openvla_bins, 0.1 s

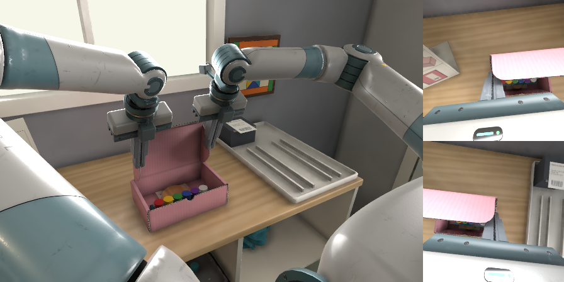R -6 7 800, -19 67 71, 88 -20 43, 2. L -183 51 706, -21 67 71, 84 -24 48, 2. Base. Camera 534, 1 -89 -46

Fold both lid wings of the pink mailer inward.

131 133 126 139 124 136 0 131 135 126 141 126 134 0 128 128 128
